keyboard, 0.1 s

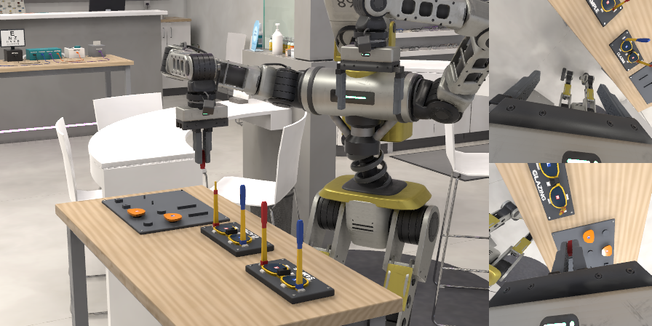R -98 421 1830, 0 100 1, -89 0 -45, 9. L 253 272 1650, 0 100 0, -86 0 50, 110. Camera 583, 0 23 97, 100 0 0

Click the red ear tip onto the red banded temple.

R> d8 s11 x9
